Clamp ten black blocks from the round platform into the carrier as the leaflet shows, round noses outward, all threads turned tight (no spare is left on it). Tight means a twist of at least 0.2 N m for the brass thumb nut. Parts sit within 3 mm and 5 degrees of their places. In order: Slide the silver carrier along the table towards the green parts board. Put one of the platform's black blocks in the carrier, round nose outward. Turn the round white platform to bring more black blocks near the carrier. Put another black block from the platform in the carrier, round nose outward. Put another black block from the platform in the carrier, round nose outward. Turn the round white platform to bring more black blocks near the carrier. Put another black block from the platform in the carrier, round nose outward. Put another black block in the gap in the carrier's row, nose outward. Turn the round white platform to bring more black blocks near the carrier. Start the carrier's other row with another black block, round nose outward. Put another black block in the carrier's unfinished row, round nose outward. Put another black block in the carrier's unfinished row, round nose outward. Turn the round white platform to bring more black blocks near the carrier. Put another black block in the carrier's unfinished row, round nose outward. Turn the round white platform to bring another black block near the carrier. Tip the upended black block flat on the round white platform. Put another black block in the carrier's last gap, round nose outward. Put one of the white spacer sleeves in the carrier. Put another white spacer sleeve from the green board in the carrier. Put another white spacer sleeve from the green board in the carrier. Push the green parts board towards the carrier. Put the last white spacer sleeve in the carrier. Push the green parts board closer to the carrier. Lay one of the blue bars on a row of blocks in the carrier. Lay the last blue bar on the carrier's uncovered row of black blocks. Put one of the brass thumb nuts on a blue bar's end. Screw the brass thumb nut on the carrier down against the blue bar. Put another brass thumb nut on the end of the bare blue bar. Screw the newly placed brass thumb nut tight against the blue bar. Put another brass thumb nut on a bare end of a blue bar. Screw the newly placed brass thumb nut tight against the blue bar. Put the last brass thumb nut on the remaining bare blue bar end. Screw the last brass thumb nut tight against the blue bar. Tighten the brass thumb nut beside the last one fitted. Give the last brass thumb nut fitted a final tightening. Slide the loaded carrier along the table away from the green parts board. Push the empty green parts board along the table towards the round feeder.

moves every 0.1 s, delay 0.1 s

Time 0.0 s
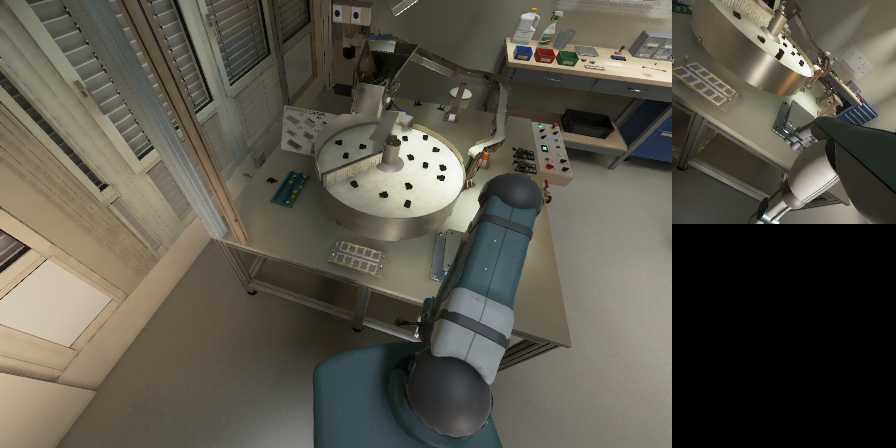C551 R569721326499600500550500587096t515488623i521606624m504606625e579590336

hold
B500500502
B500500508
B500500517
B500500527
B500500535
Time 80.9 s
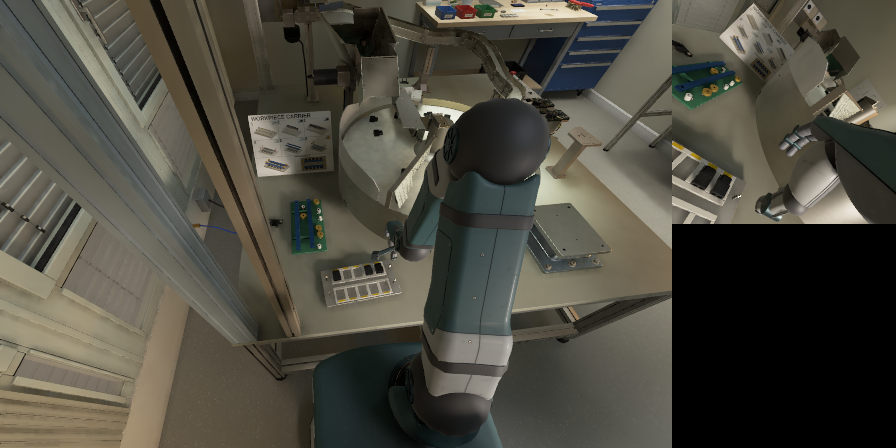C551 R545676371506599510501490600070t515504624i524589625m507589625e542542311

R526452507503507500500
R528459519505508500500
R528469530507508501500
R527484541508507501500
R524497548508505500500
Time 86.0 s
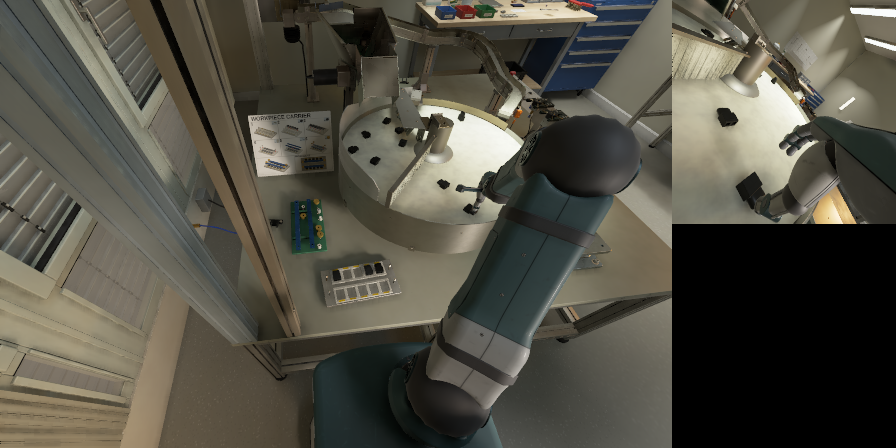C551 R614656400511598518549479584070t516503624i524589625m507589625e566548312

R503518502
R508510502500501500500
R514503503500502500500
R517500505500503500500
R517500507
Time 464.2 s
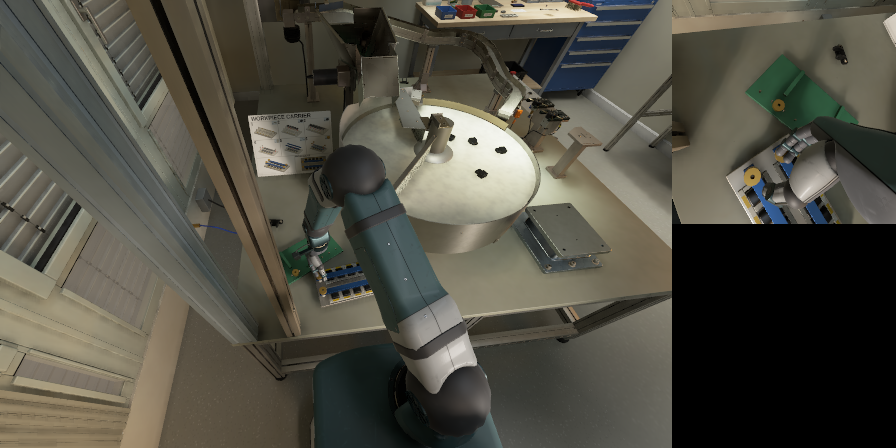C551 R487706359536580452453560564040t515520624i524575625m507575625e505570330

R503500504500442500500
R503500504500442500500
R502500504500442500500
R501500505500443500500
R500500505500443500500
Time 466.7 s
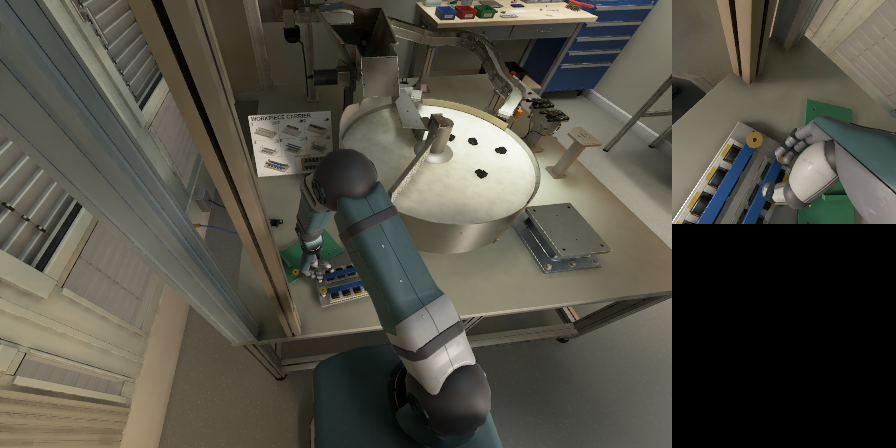C551 R489707362560580495421560507038t515520624i524572625m507573625e502571329

R499505498500559500500i501508500
R498505498500559500500i501508501
R498505499499560500500
R498505500499559500500i500508501m499507502
R498505501499559500500
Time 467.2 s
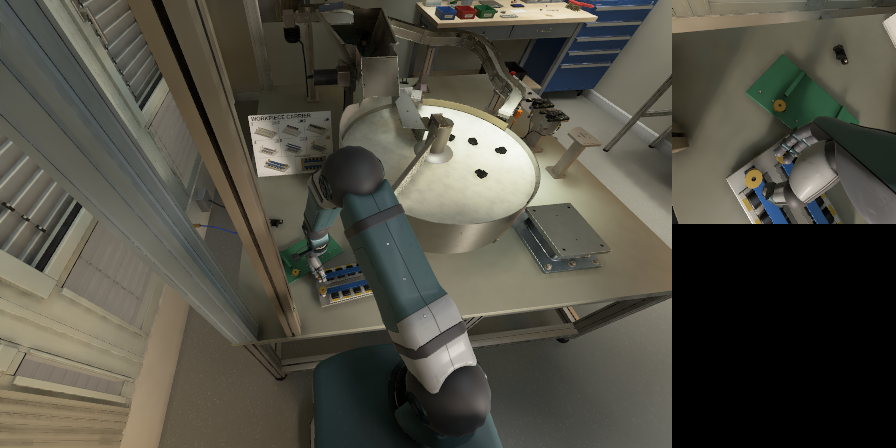C551 R486707359524580446467559573038t515520624i524573625m507573625e505570331

R498504501499558500500i500509501
R498504502499558500500i500510501m499508503
R498504502499557500500m499509503
R499504502498557500500
R499505503498556500500i501510501
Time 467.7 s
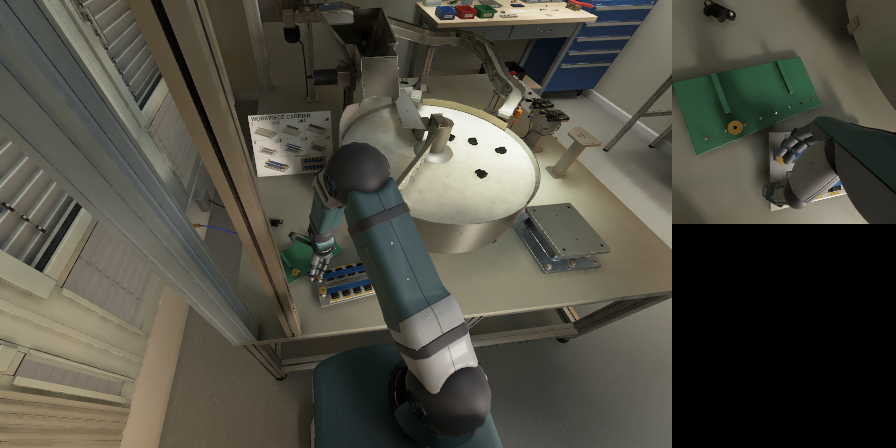C551 R481707361465580452546560566038t515520624i523573625m506573625e507569330

R500505503499556500500m500509502
R501505503499556500500m500510502
R501505503499555500500i502510501
R502505503499551500500
R501505502499533500500i502510502m500510502
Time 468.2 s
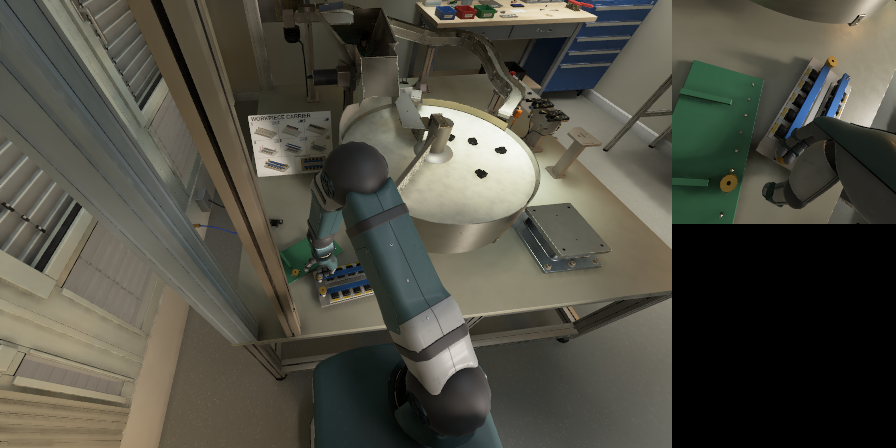C551 R480707365440580503580560497039t515520624i523574625m506573625e505567328

Rm500511502
Ri503510501
R500506500500501500500i503511501m501510502
hold
R500505500m501510501
R500501501
R499498502500497500500i503512500m500510501
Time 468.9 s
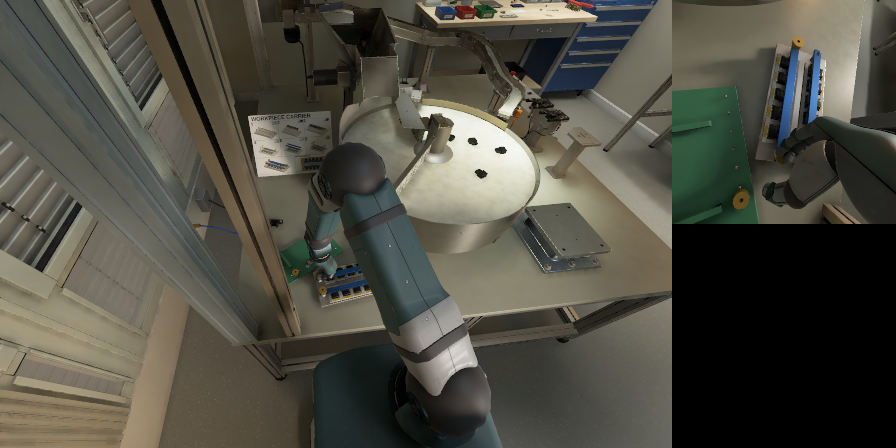C551 R481707366443580519576560474039t515520624i524573626m507574626e505567328

R499498500500479500500
R500500498500459500500i502508500m500505501
R500501497500449500500i501504499m500502500
R500502496501447500500i500502500m500499500
R500502496501446501500i500501500m500498500
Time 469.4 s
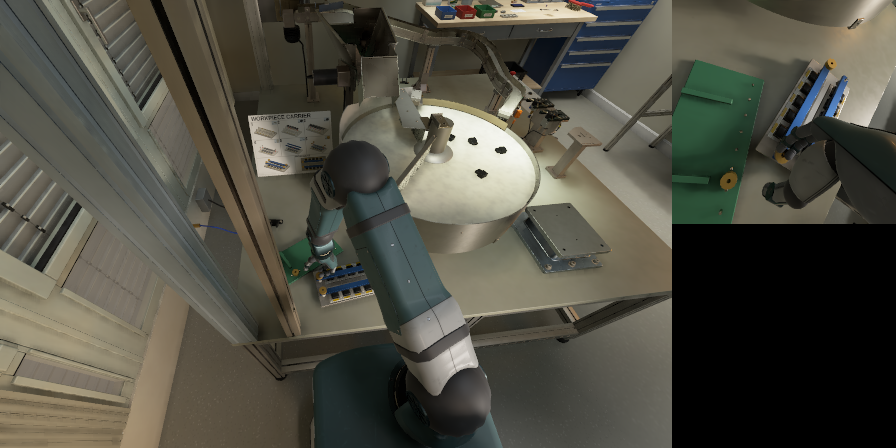C551 R480706364441580490579560513047t515520624i525581626m507582626e506567328

R501502496500445500500i499499500m500497500
R502502496500445500500i499498500m500495499
R502501496500445500500i499497500m500495499
R503501497500444500500i499497500
R504500498500444500500i500496500
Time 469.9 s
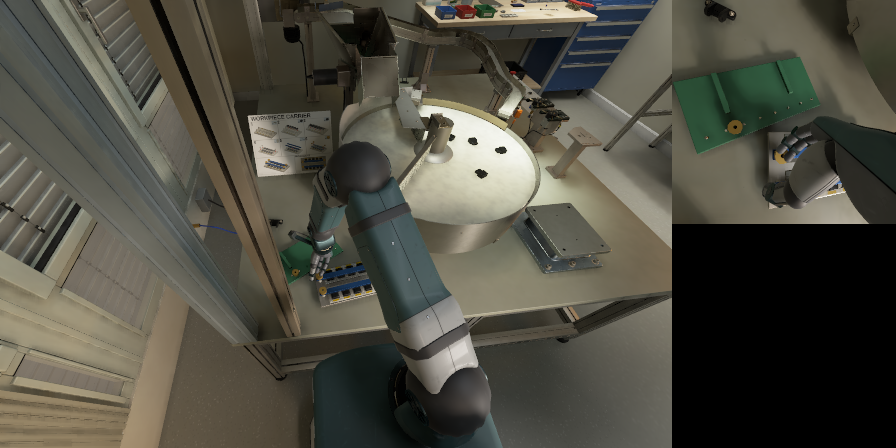C551 R482706360476580445531560573043t515519624i524579626m506576626e507568329

R505500499500443500500i500497500m500499500
R505500500500443500500
R505500501500443500500i500499500
R505500501500443500500
R504500503500442500500
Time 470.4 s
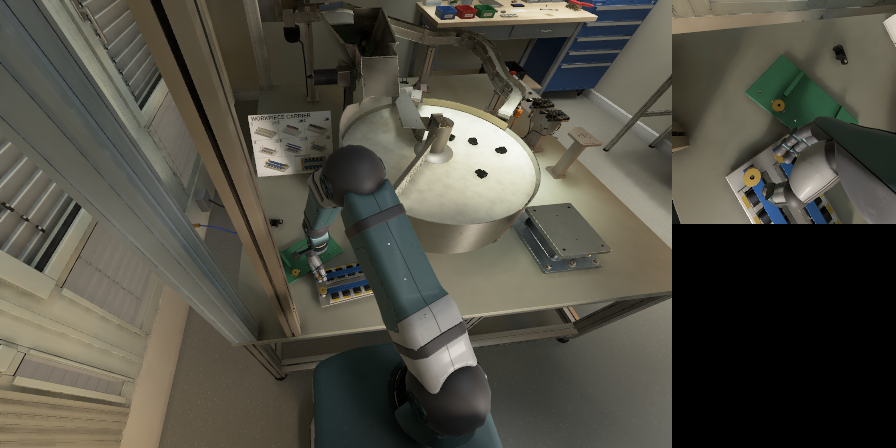C551 R487706359536580452453560564040t515520624i524575626m506575625e505570330

R504500504500442500500
R503500504500442500500
R502500504500442500500
R501500505500443500500
R500500505500443500500
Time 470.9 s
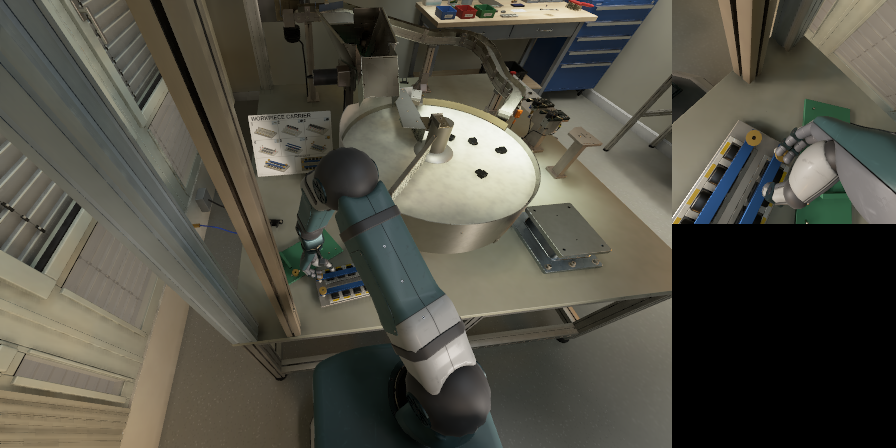C551 R490706363560580508421560490040t515520624i524575626m506574625e502570328

R499500505500443500500
R498500505500443500500
R497500504500444500500
R496500502500444500500
R496500502500445500500
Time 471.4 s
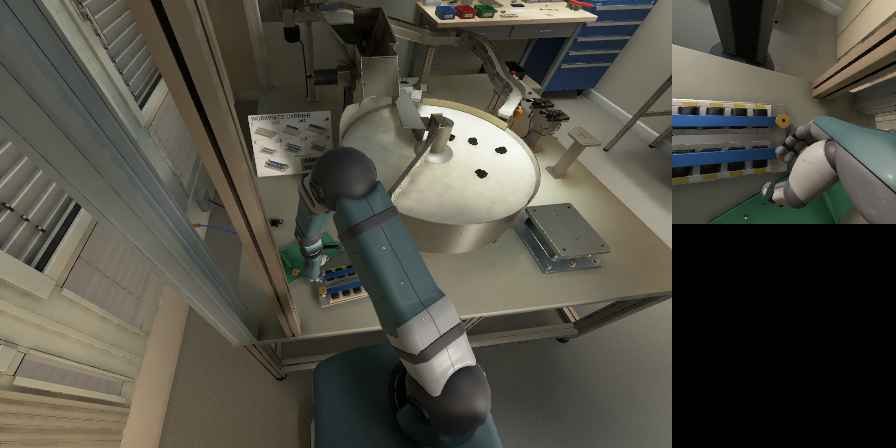C551 R487706368523580556469560427040t515520624i524575626m506574625e502568327

R496501501500449500500
R497504500500468500500
R500507499500492500500
R502506499500520500500
R504504500500542500500
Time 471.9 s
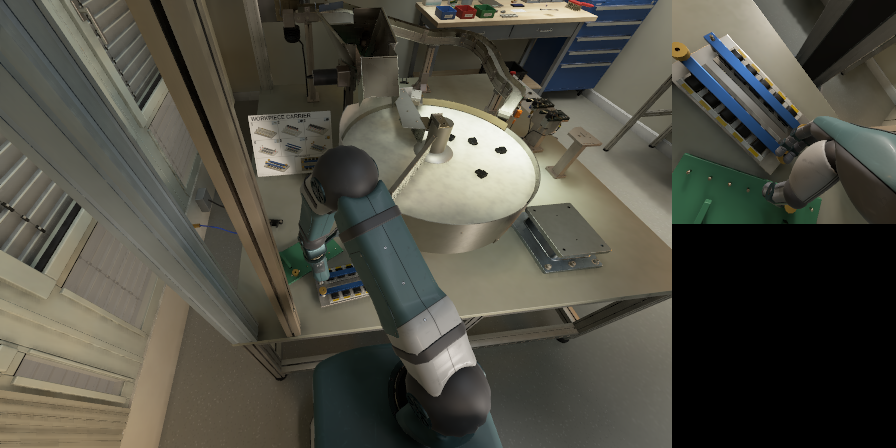C551 R484707368484580558521560423038t515520624i524572625m506573625e502568327

R504504499500554500500m500503501
R504503499500557500500i500505500m500504501
R504503498500557500500
R503503498500557500500i500506501m500505502
R503504497500558500500m500505502
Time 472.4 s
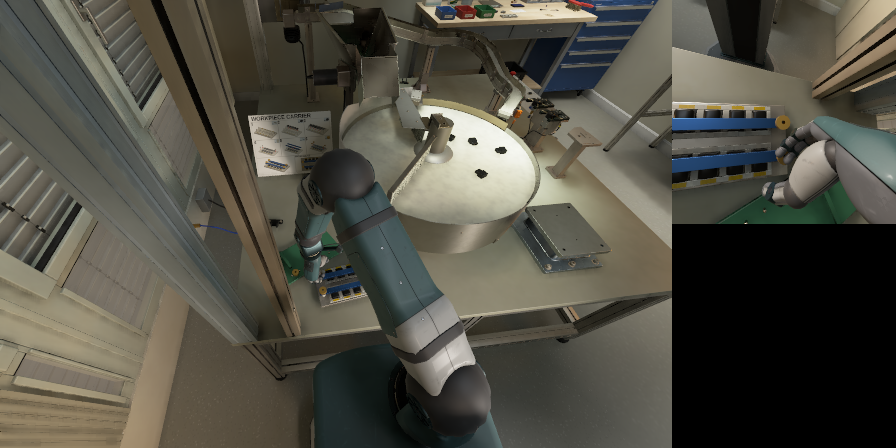C551 R488707367535580549454560435037t515520624i523572625m506572624e501570328

R502504497501559500500i501506501
R501504497501559500500i501506501m500505502
R501504497500559500500m500506502
R500504497500559500500i501507501m500506502
R499505497500560500500
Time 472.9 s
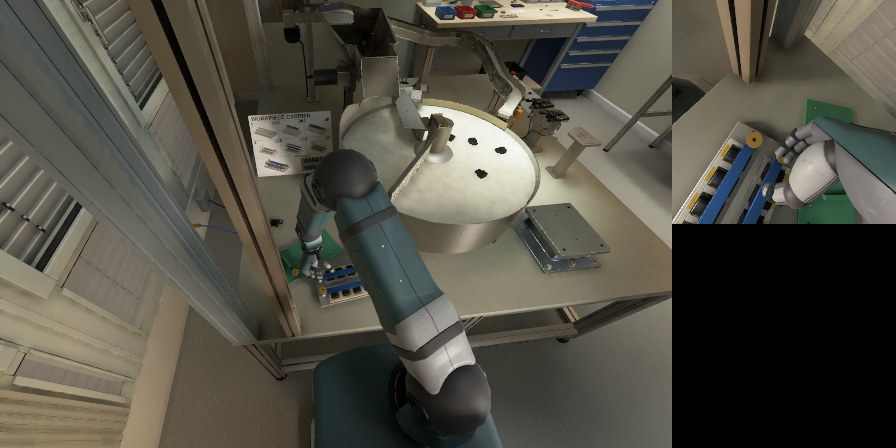C551 R489707362560580494421560507038t515520624i524573625m507573625e502571329

R498505498500560500500m500506502
R498505498500560500500i500508501
R497504499499559500500
R497504500499559500500i500509501m499507502
R497505501499559500500
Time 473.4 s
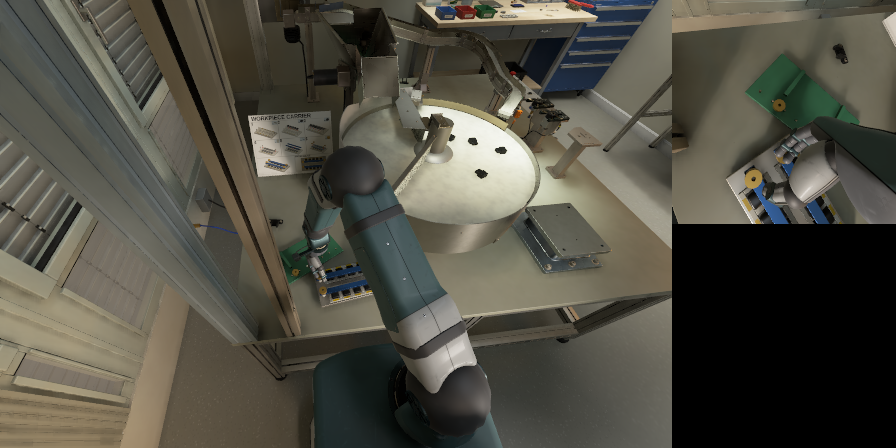C551 R486707359524580446467560573038t515520624i524573625m507573625e505571331

R497505501499558500500i501509501m499508502
R498504502499558500500i501510501
R498504502499557500500
R499504503499556500500m499509503
R499505503499556500500i502511501
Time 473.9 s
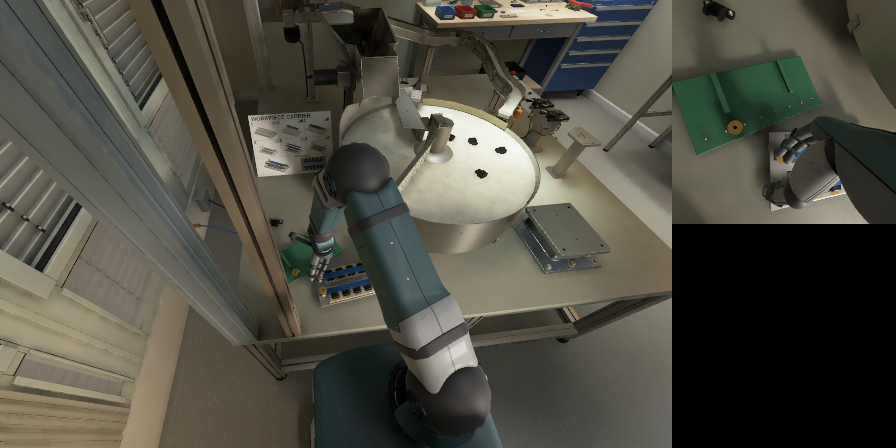C551 R481707361465580452546560566038t515520624i523573625m507573625e507569330

R500505504499556500500
R500505504499556500500m499510502
R501505503499555500500i502511501
R501505503499551500500
R501505502499533500500m500510502
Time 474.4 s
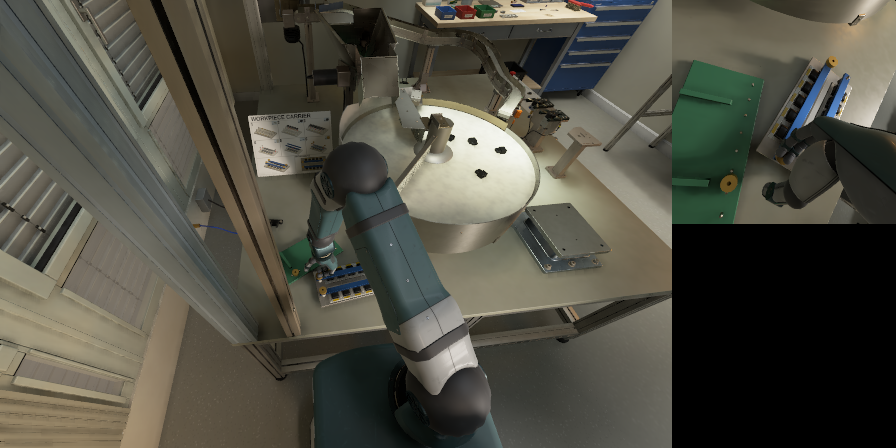C551 R480707365440580503580560497038t515520624i523573625m506573625e505568329

Ri503512500m500510502
R500505500500503500500
hold
Rm500510502
hold
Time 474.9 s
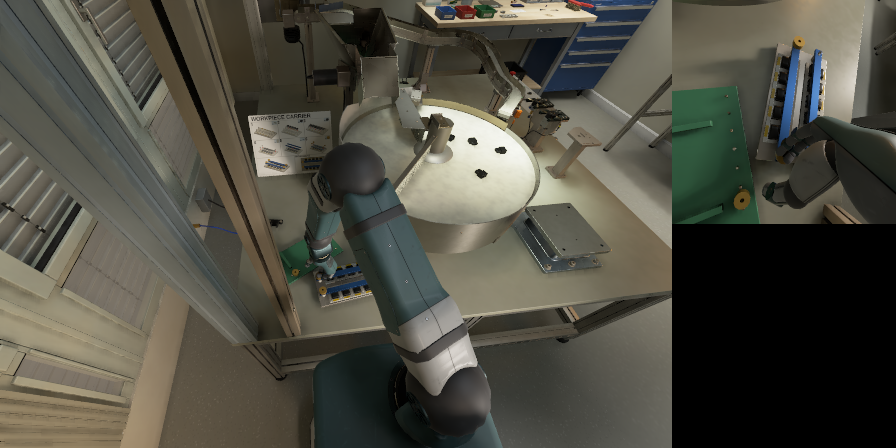C551 R480707366443580519576560474039t515520624i524575625m506574625e504567328

R500501500
R500498500500497500500i502510501
R500498499500479500500i502509501
R500500497500459500500i501506501
R500501496500449500500i501504501m501503500
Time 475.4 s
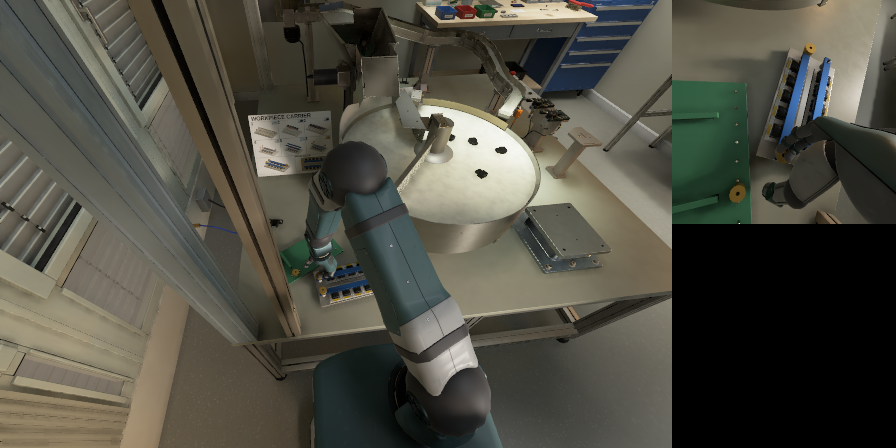C551 R480706365440580507579560491045t515520624i525580626m506580627e505567328

R500501496500447500500i500502500m501501499
R500502496500446500500i500500501m501499499
R500502496500445500500i500498500m500495499
R502502496500445500500i500497500m500494499
R503502496500445500500i500497499m499495499
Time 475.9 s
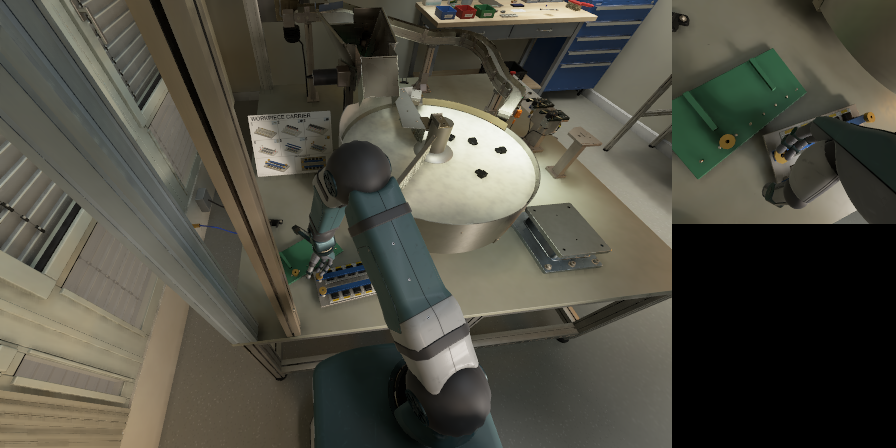C551 R481706361461580454552560561045t515519624i525579626m507579626e507568329

R504501497500445500500i499497499
R504500498500444500500i499497499m500498500
R505500499500443500500i499498500m500499500
R505500500500443500500
R505500501500443500500i500499500
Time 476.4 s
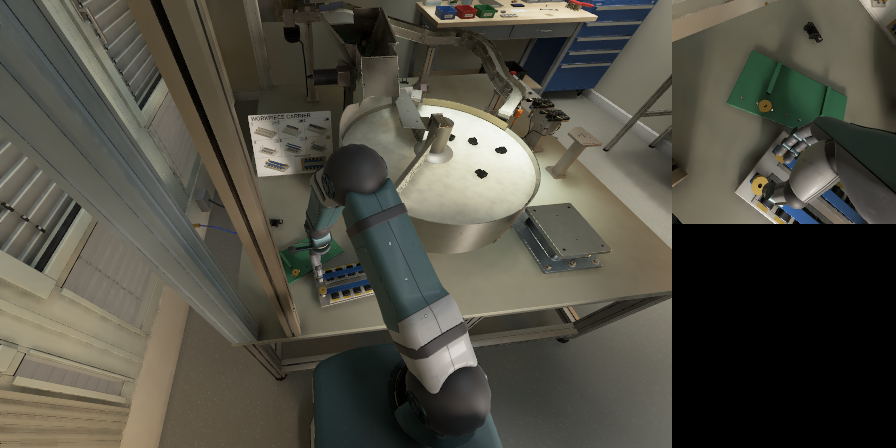C551 R486706359519580443475560576040t515520624i524575625m506574625e506570330

R505500502500443500500
R504500503500442500500
R503500503500442500500
R503500504500442500500
R502500505500442500500
